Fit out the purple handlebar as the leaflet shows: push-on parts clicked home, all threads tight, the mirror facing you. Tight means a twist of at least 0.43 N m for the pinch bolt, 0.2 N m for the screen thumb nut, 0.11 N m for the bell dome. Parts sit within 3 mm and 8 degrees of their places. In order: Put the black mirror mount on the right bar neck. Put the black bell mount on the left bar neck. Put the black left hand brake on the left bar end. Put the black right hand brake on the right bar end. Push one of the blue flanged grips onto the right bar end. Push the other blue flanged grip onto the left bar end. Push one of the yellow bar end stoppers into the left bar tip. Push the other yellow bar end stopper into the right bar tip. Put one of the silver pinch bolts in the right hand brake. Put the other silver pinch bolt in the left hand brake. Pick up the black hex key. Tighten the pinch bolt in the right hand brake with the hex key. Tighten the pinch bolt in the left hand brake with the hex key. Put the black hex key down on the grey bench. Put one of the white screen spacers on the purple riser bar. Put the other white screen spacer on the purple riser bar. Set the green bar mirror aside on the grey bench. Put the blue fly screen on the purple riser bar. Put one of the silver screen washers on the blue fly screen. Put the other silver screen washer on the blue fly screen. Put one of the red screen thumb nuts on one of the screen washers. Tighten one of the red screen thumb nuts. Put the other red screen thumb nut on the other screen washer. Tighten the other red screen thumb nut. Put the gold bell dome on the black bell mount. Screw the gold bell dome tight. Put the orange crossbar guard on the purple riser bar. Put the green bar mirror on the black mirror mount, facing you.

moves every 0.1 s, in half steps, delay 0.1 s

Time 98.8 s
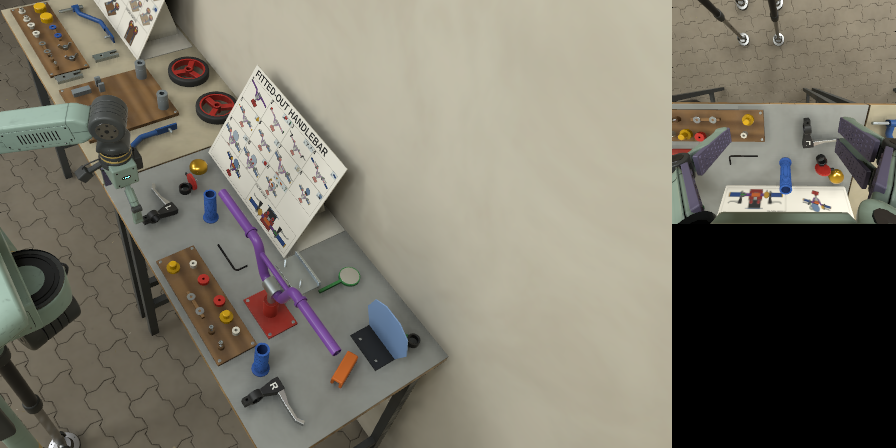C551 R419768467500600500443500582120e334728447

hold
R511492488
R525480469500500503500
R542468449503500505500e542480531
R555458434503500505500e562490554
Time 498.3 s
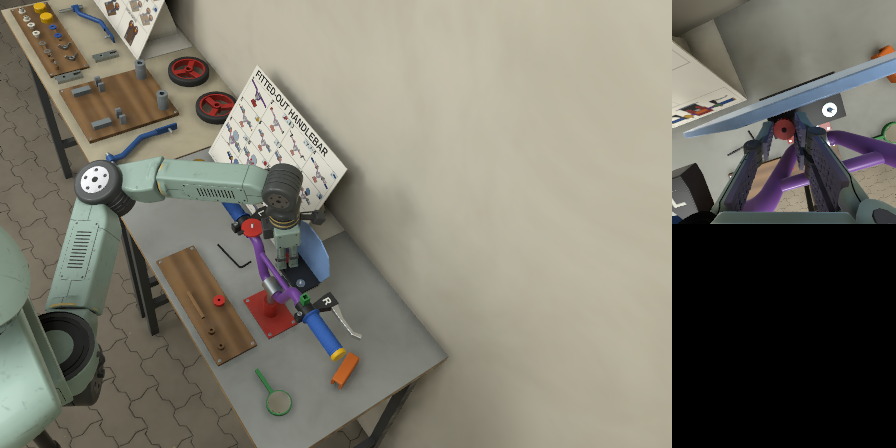C551 R511774444509599506524504403026e418737448

R501502498512614505500
R500502500513614506500
R500502500512616508500e504506501
R500500500512616508500e498486496
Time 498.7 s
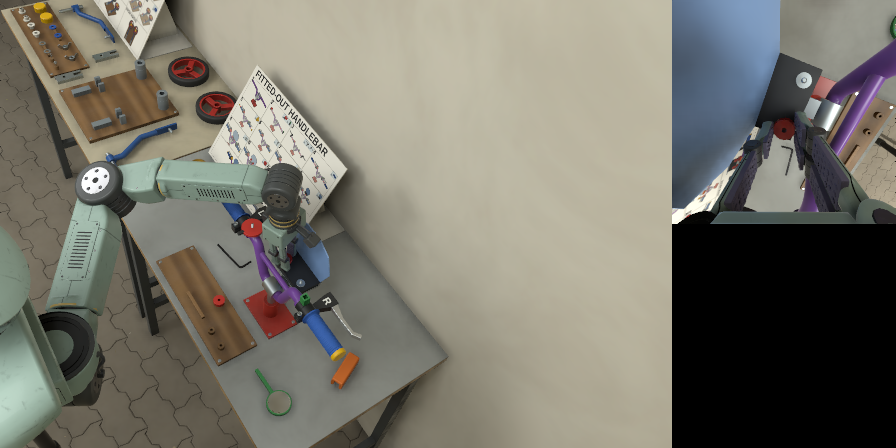C551 R511774444510599506435511425026e418739449

R500500500510614506500
R500500500512616508500
R500500500512616508500e503498500
R502500501512614508500e498484496
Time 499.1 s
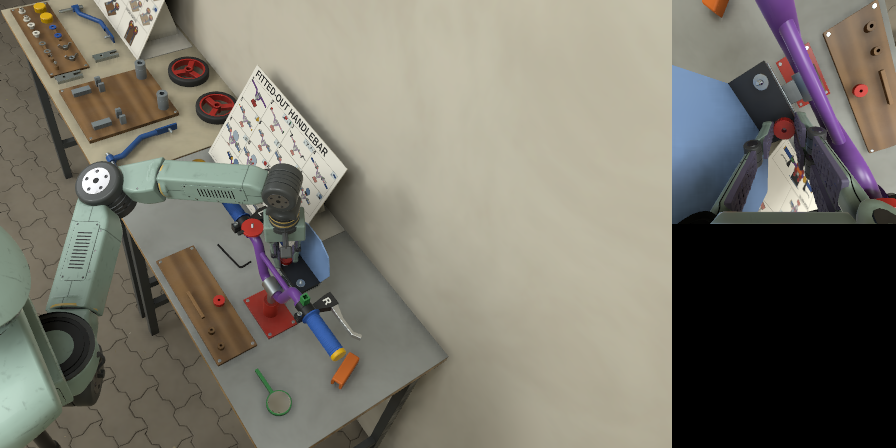C551 R511774444509599506400509501026e418739449

R502500501511614509500
R502500501512614508500
R502500501512616508500
R502500501512616508500
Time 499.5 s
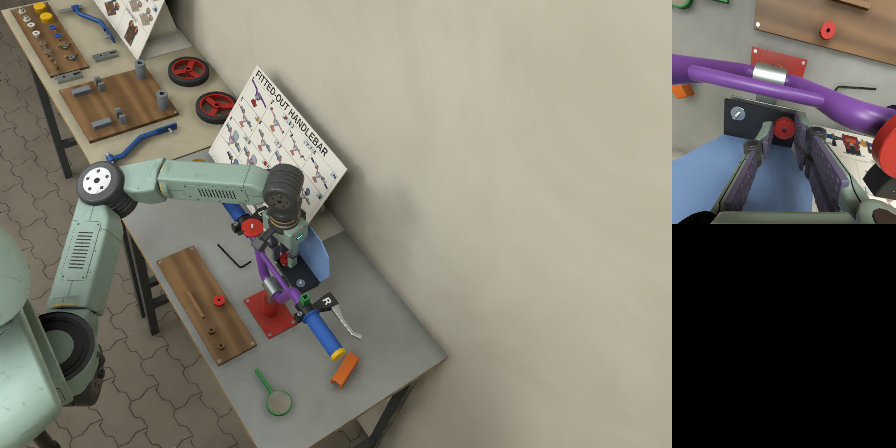C551 R511774444509599506427502568026e419739449

R500500500509588505500
R500502500506544502500
hold
hold
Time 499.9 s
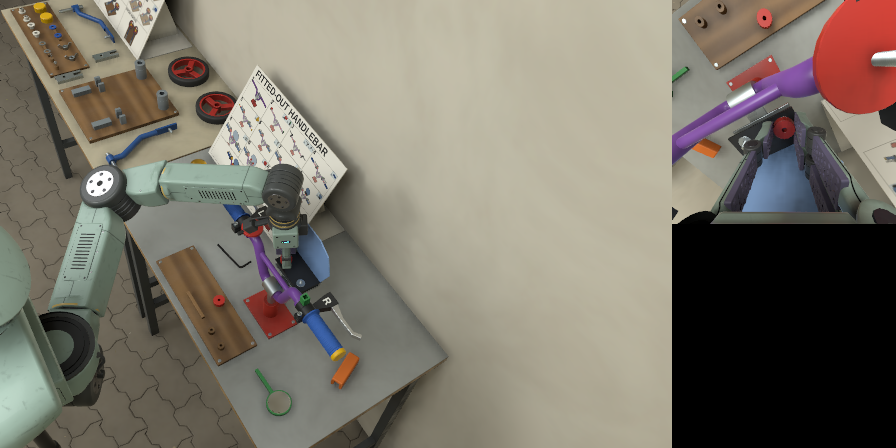C551 R511774444509599506490494599026e420742449

R502502501500500500500
hold
R502502501500500500510
R502502501500500500508
hold
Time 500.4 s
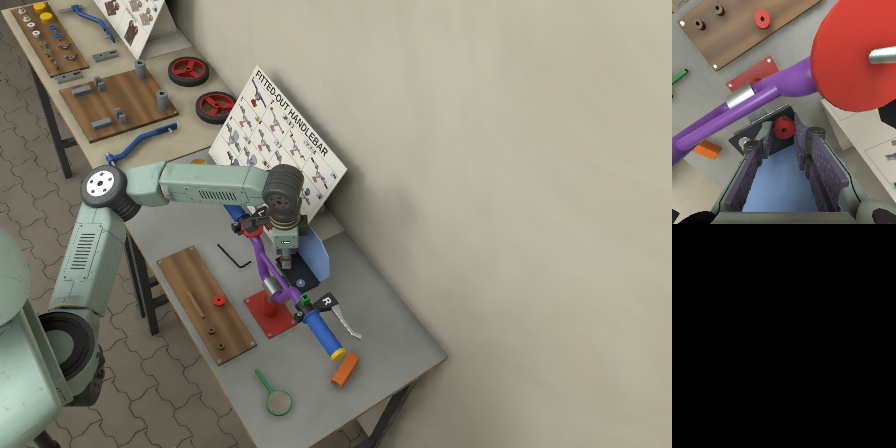C551 R511775444509599507491494599028e420742449

hold
R498498499497474497500
R498498499494430495500
R499500502490396494500
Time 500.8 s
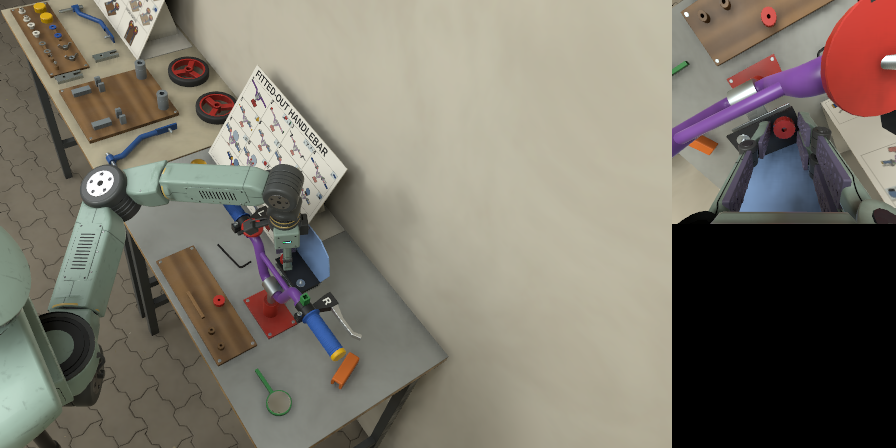C551 R511775444509599506478496597034e420741449

R500500500490384494500
R500500500490386494500
R500498500489386491500
R500500500489384491500
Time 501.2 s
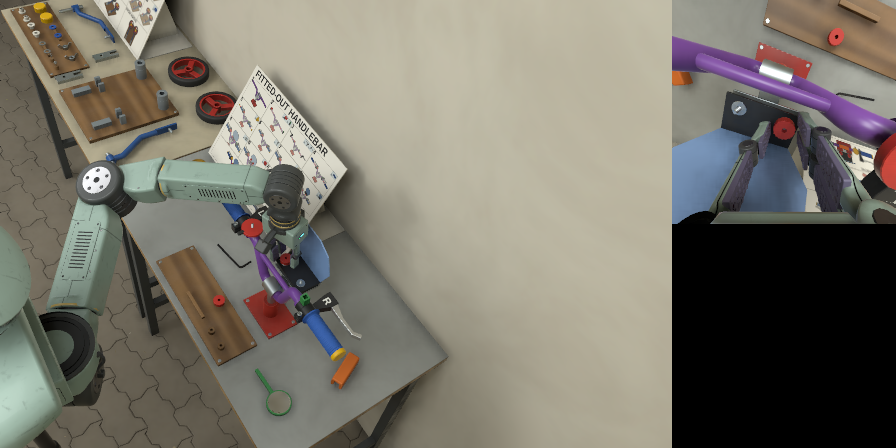C551 R511775444509599506413504549034e419737448

R500500500488386492500
R500500500488384492500
R500500500488384492500
R500498500490384494500
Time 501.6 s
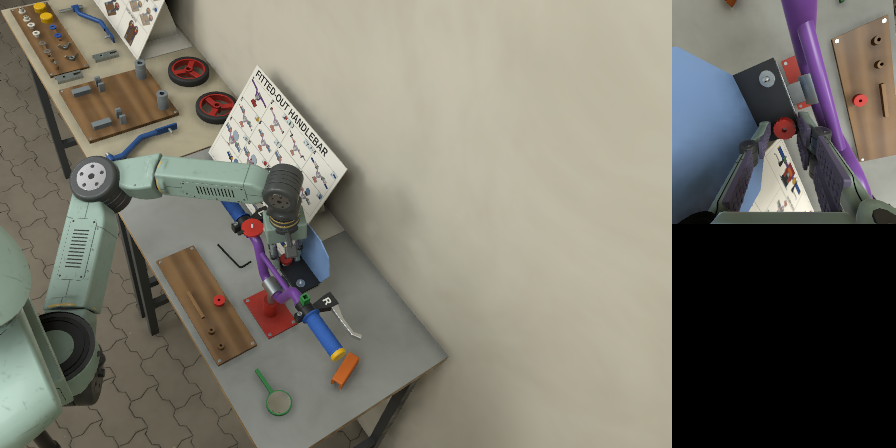C551 R511775444509599506406511467034e417733447

R500500500490384494500
R500500500489386491500e497494497
R500500500489384491500
R500500500488386492500e499502502
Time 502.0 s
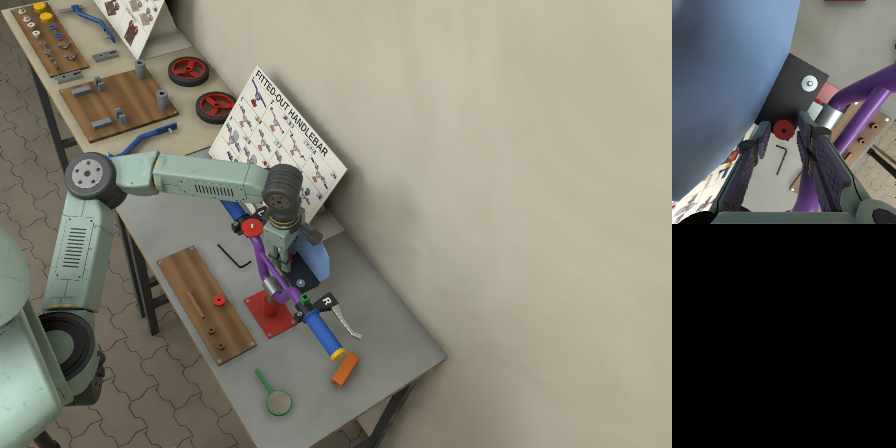C551 R511775444510599506464509407034e416728445

R500500500490384494500e502508504
R500500500488384492500
R500500500488386492500e498498499
R500498500490384494500e500502500
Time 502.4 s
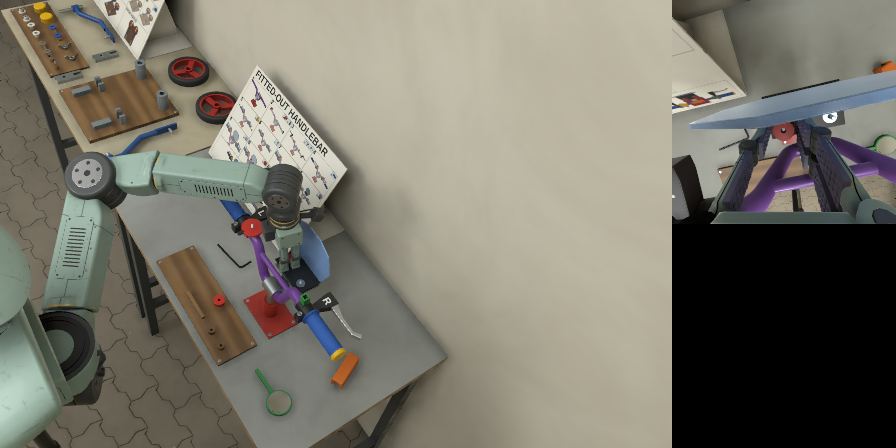C551 R511775444510599506546501411034e416728445

R500500500490386494500
R502500501491386492500e500506503
R500500500491384492500
R500502500488386492500e498496499
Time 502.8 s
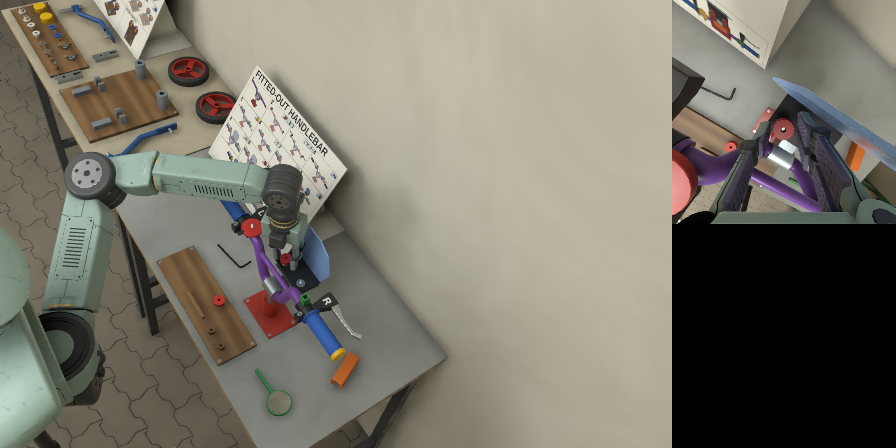C551 R511774444510599507597492476034e416728445

R500500500488384492500e502504501
R500500500488384492500
R500500500490386494500e498484493
R500498500491412495500
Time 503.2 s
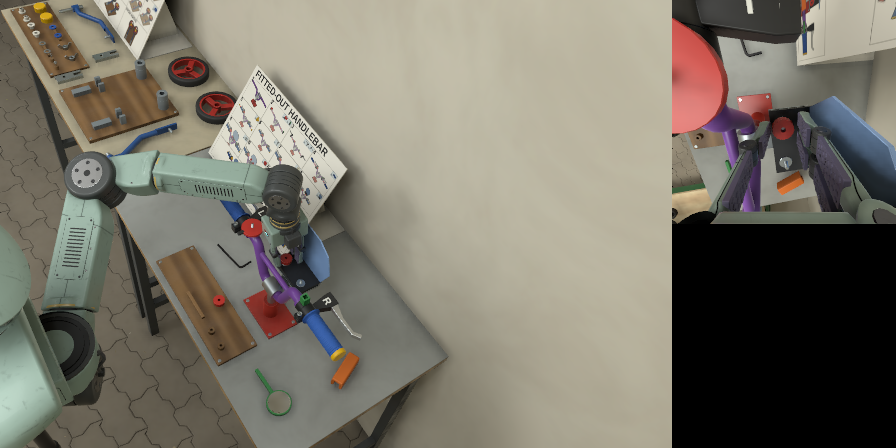C551 R511775444509599507581488557034e416728445

R500500500495456496500
hold
hold
hold
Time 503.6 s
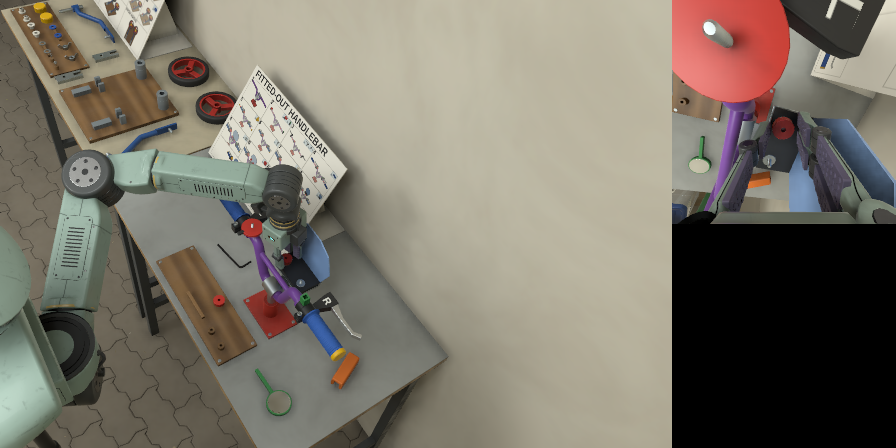C551 R511775444510599507560489579034e415725444

R500500500500500500489
hold
hold
hold
R502498501503526503500
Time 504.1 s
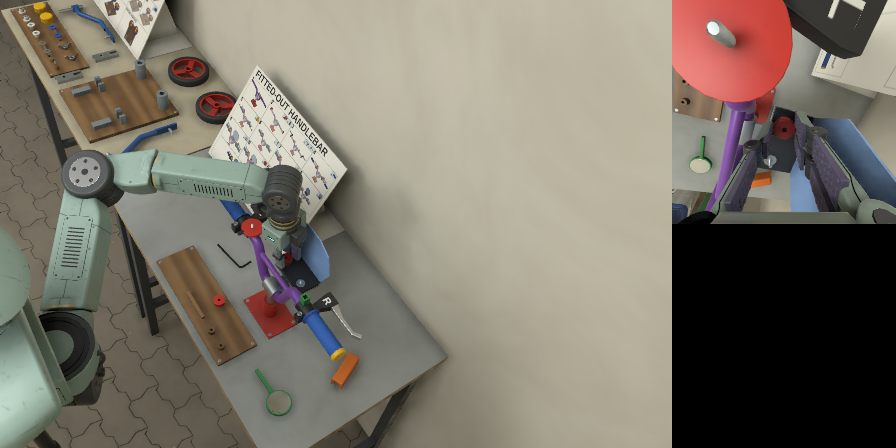C551 R511775444509599507560489579026e415725444

R502498501506570505500
R502498501510604506500
R502498501512616505500
R502498501512614505500
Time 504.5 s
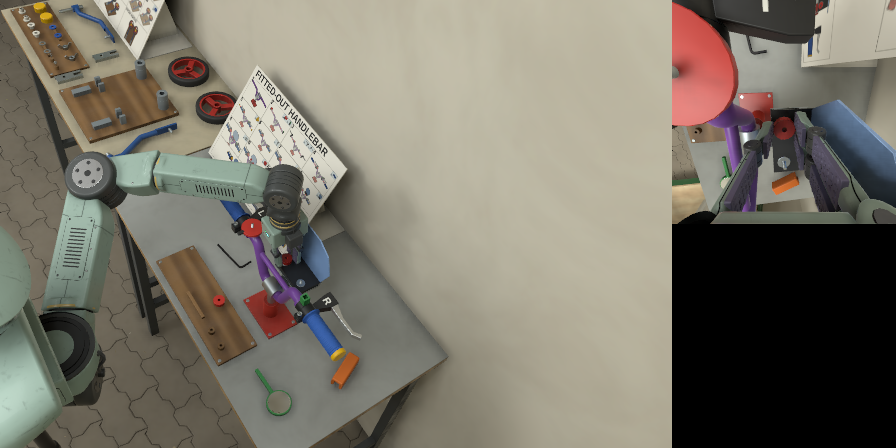C551 R511775444509599506583489555026e416728445

R502500501510614506500
R502500501512614508500
R502500501512618508500e511528509
R503500500510616506500
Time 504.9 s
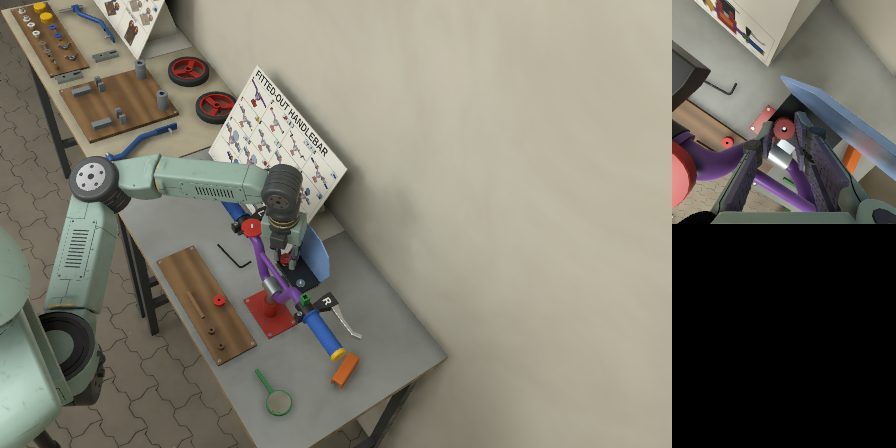C551 R510775444509599507593494464026e417734447

R503500500510616506500
R503500500510616506500e503510503
R503500500512618508500e498496499
R501502498512618508500
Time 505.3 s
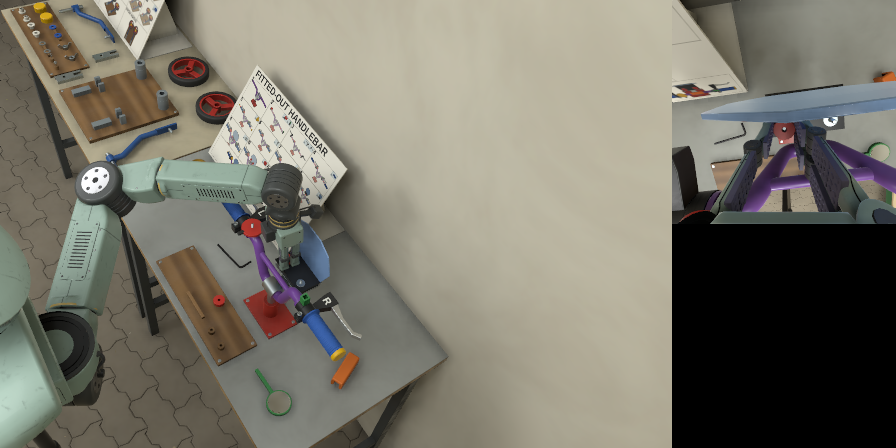C551 R511774444510599506535502406026e418738448

R501502498512616508500
R500502500512618508500e498494499
R500502500510616506500e495486496
R500502500510614506500
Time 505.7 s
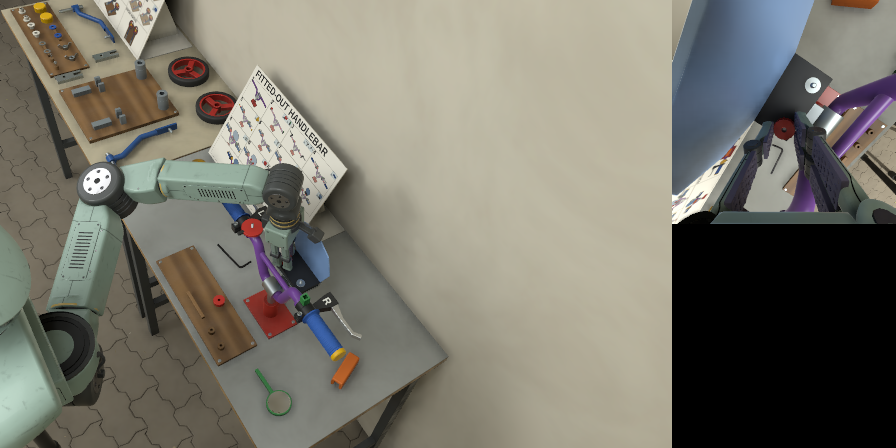C551 R511774444509599506461509408026e418738448

R500502500512616508500
R500500500512616508500e498492499
R500500500510614506500
R500500500510614506500
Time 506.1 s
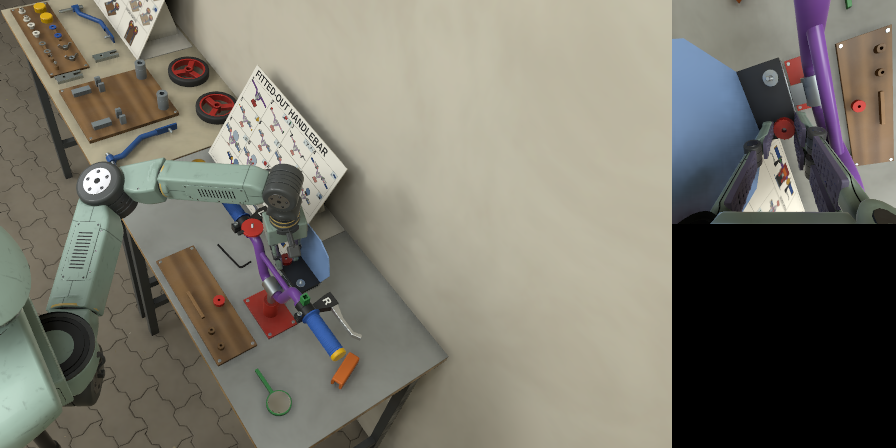C551 R511775444509599506403510480026e418738448

R502500501512616508500e503502500
R502500501512616508500e498484496
R502500501512616508500
R502500501512614508500
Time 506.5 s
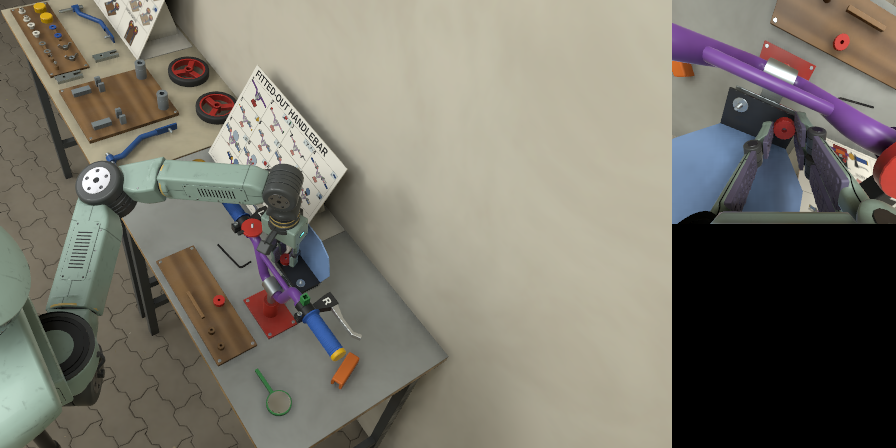C551 R511775444509599506420504561026e418737448

R500500500512616508500
R500500500509590505500
R500502500506546502500
hold
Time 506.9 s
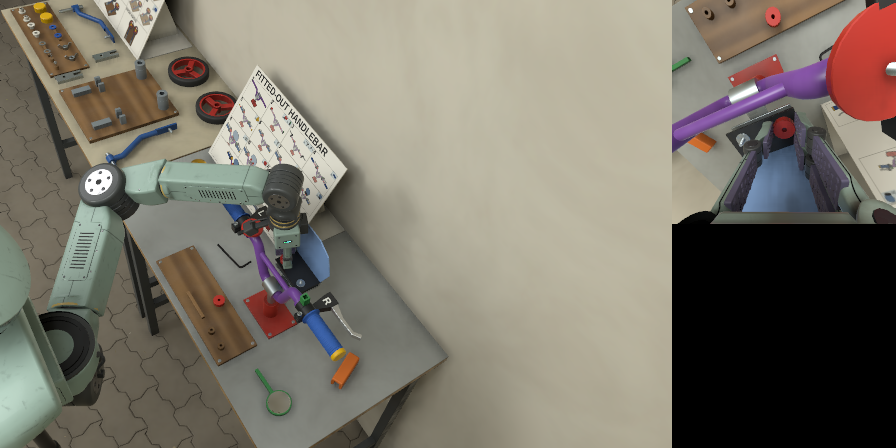C551 R511775444509599506486495599026e419740449

hold
hold
hold
R502500501500500500508
hold
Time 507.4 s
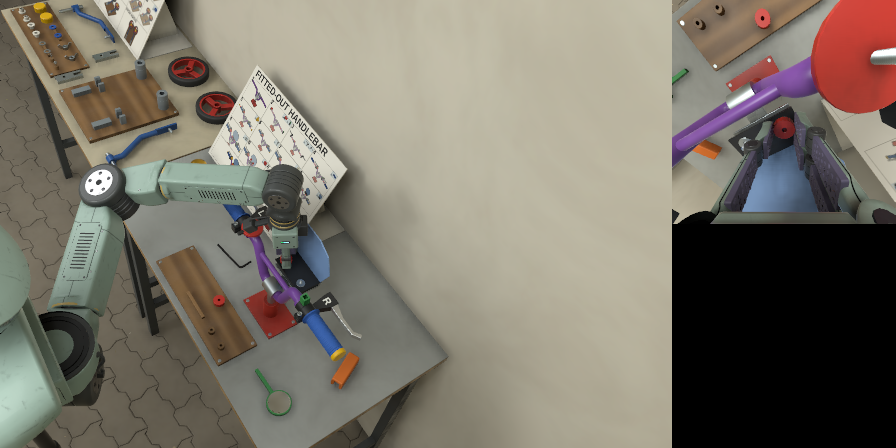C551 R511775444509599506491494599026e419741449

hold
hold
R498500499498474499500
R498500499494430495500
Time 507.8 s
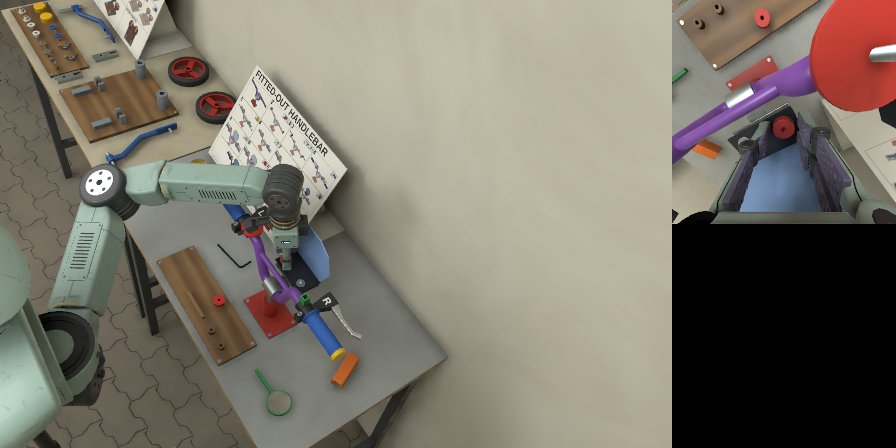C551 R511775444509599506489495599034e419741449

R500500500490396494500
R500498500490388494500
R500500500490386494500
R500500500488384492500
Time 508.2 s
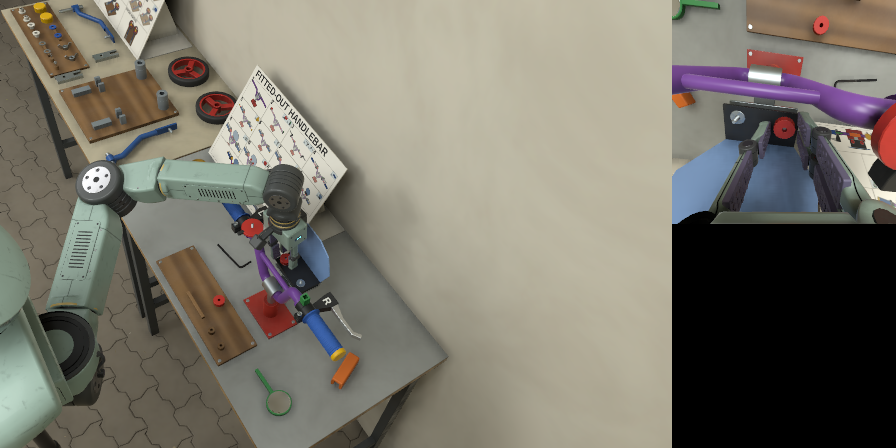C551 R511775444509599507425502566034e419737448

R500500500488384492500
R500500500491386492500
R499500502491386492500e489468488
R500498500488386492500
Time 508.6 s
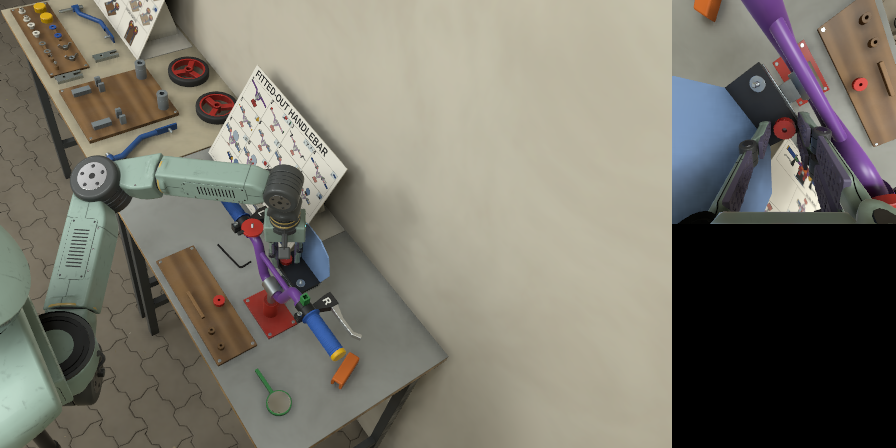C551 R511775444509599507401510487034e417732447

R500498500488386492500
R500500500489386491500e497500500
R500500500489384491500
R500502500488386492500e500508503
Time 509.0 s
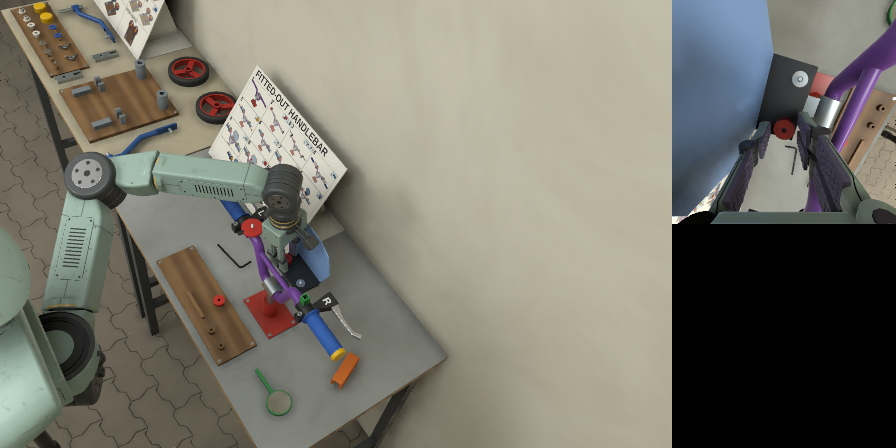C551 R511775444509599506437511423034e416728445

R500500500490384494500e500506503
R500500500490384494500
R500500500490388494500e500500500
R500500500488386492500e500506503
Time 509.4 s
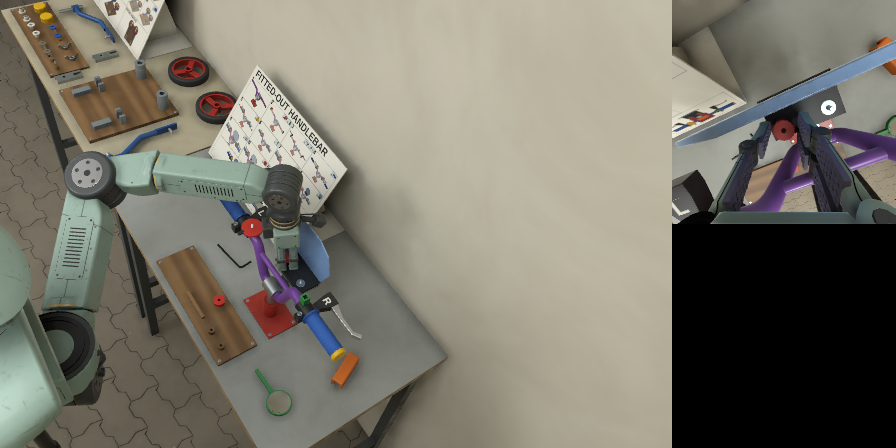C551 R511775444509599507527504404034e416728445

R500500500489386491500e497500500
R500500500491384492500e499504502
R500500500490386494500
R502500501488384492500e501496498
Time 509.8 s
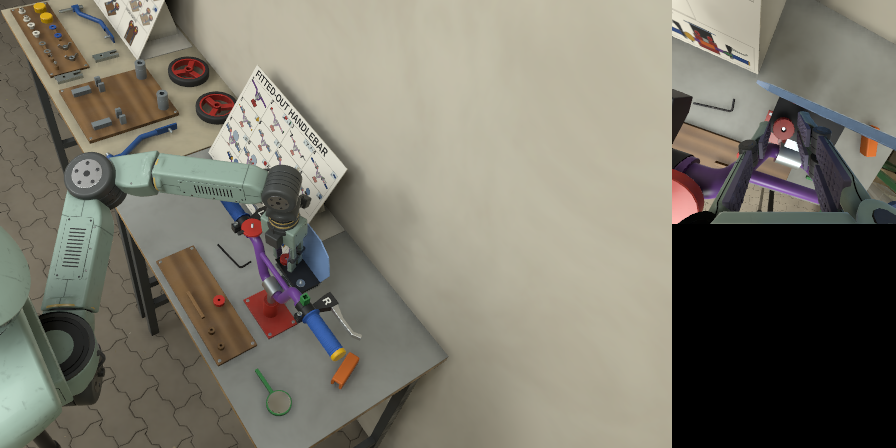C551 R511775444510599507589494456034e416728445

R500498500488384492500e500506503
R498500499488388492500
R500502500490386494500e502504501
R500500500490386494500e503506503
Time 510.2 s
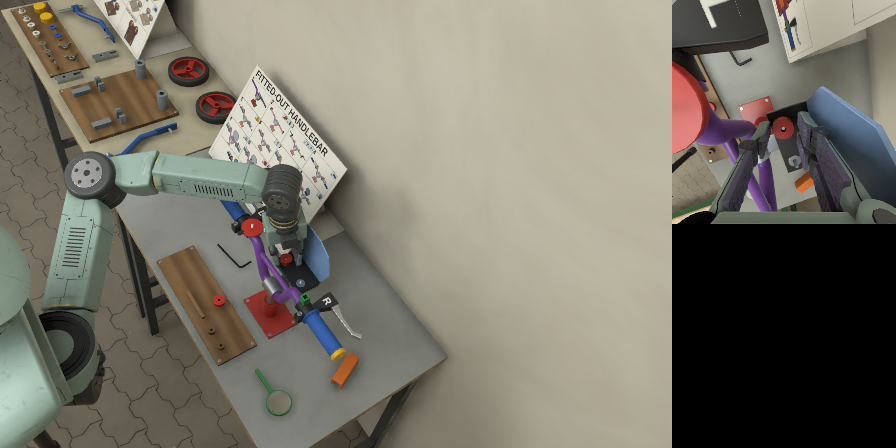C551 R511775444510599507592489538034e416728445

R502500501491410495500
R500500500497456497500
hold
hold
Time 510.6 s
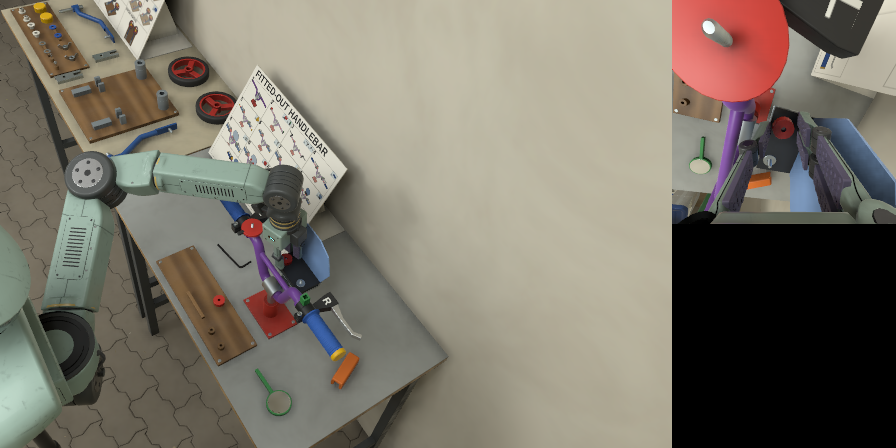C551 R511775444509599507560489579034e416727445

hold
R500500500500500500489
hold
hold
hold
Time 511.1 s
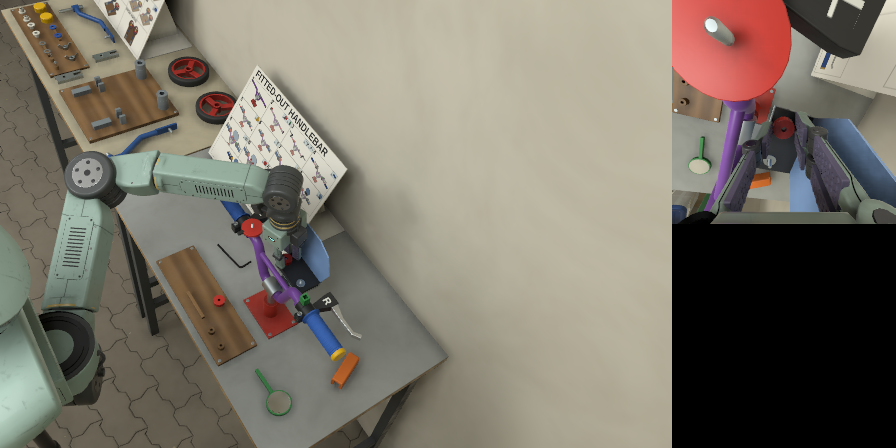C551 R511775443509599507560489579027e416727445

hold
hold
R500498503502526501500
R500498503506570505500
R502498501510602506500
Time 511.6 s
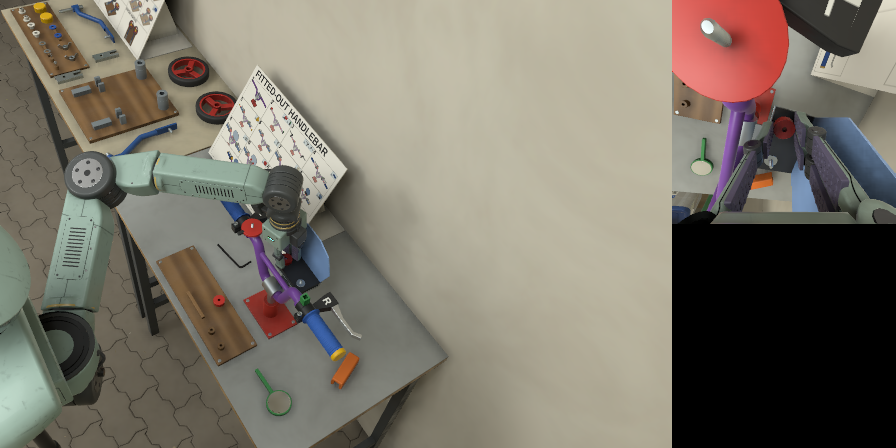C551 R511775443509599507566489575026e416728445

R502498501512614505500e504532511
R502500501512616505500
R502500501510616506500
R502500501512616508500
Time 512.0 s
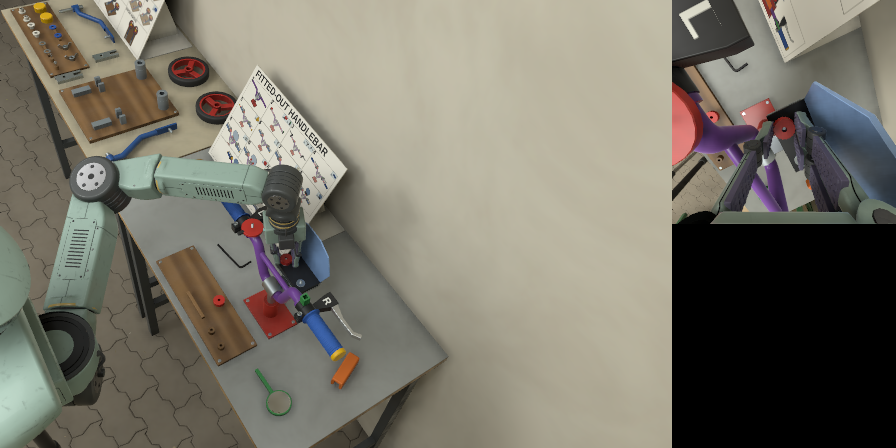C551 R511775443509599506598490517026e417734447

R502500501512618508500
R502500501510618506500
R503500500510618506500e500502500
R503500500512618508500
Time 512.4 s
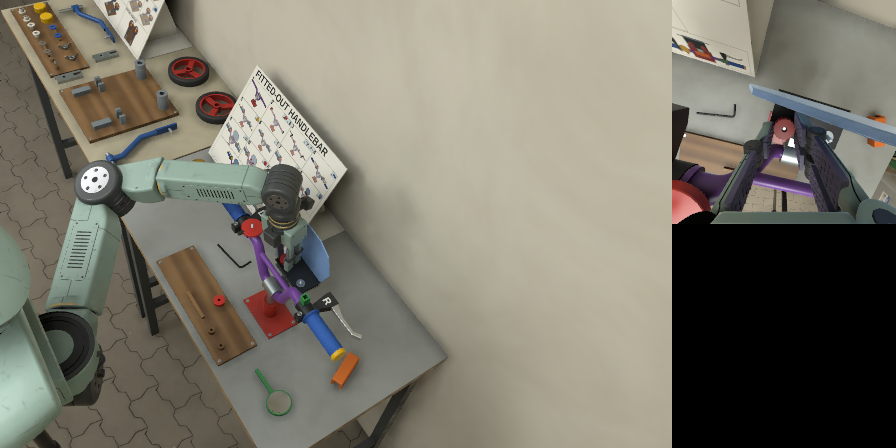C551 R511775444510599506570498429026e418738448

R503500500512616508500
R500500500510614506500e503508503
R501500498510618506500e495484496
R501502498512616508500
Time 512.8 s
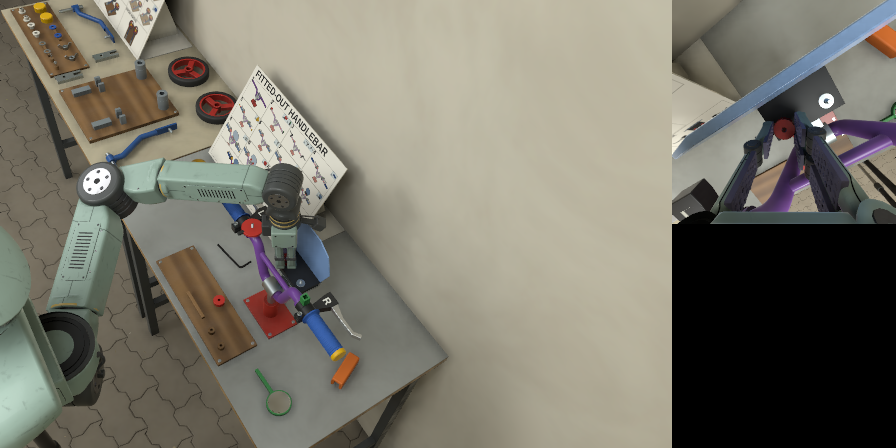C551 R511775444509599506492506401026e418739449

R500502500512614508500
R500500500510614506500e499506502
R500500500510616506500e497490497
R500500500513616506500
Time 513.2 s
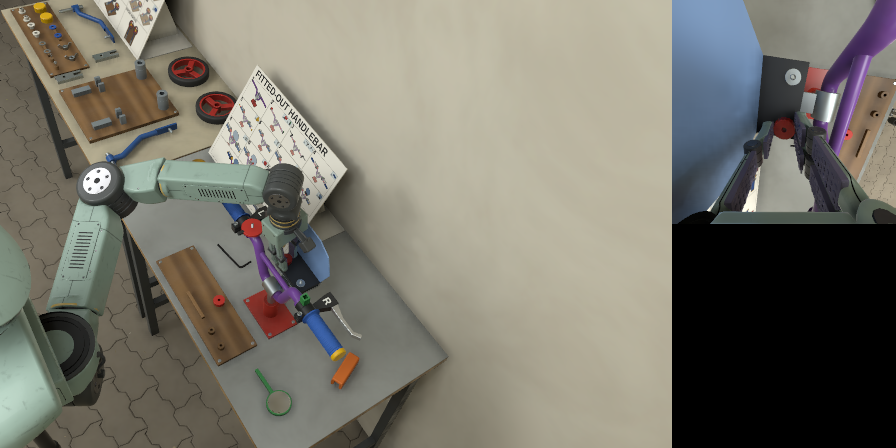C551 R511775444509599505420510440026e419738448

R500500500512616508500
R500500500512616508500e501494498
R500500500510614506500e498484496
R500500500512616508500
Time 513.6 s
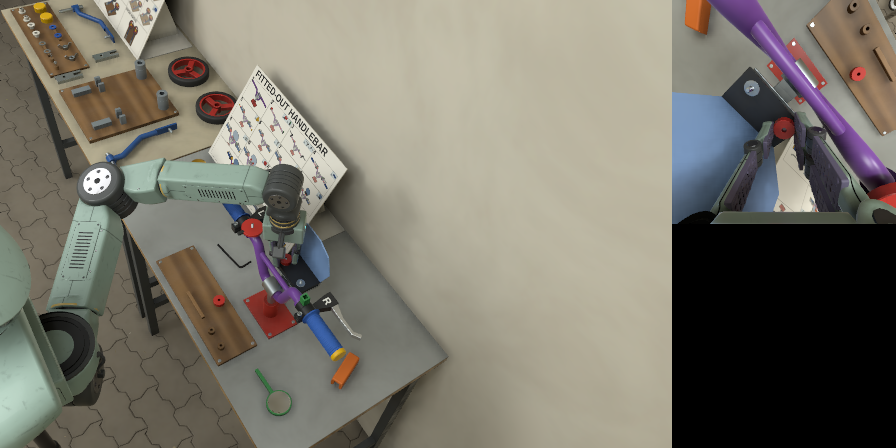C551 R511775444509599506403507522026e418738448

R502500501512616508500
R502500501512616508500
R502500501512614508500
R502500501509588505500
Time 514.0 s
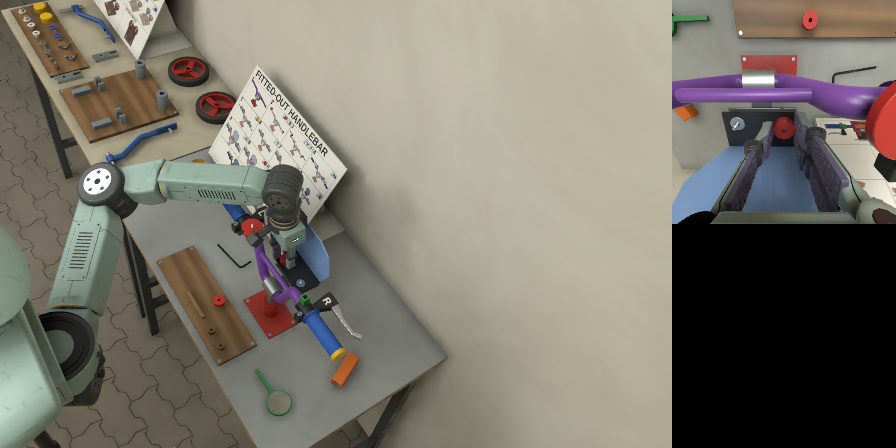C551 R511775444509599506452499588026e419740449

R502500501506544502500
hold
hold
R500500500500500500508
